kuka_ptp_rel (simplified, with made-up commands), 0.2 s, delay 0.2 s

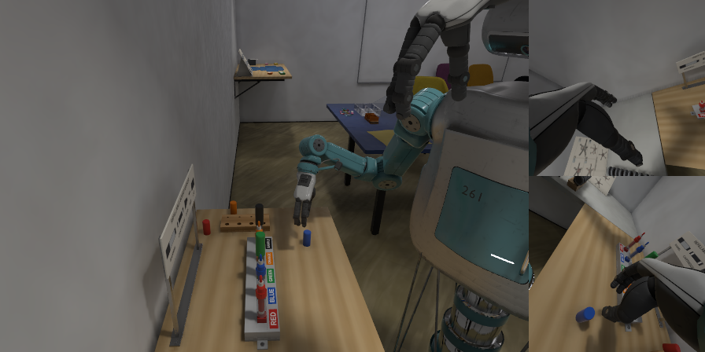R joints -19 25 46 125 68 -93 -46, 278 -418 913, 1 0 -100, 83 56 1, 38, tips 15 21 124, 24 73 125, 6 73 125. L joints 123 7 -60 75 72 -115 61, 471 28 1383, 0 0 -100, -100 0 0, 96, tips 15 12 123, 21 -106 124, 4 -106 125. Torso joints 350. Base. Camera 834 252 1465, -48 -77 -43, -85 53 -1

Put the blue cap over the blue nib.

R: PTP_REL {A1 -0.61, A2 -0.62, A3 -0.38, A4 -1.26, A5 -0.09, A6 1.12, A7 -2.70}
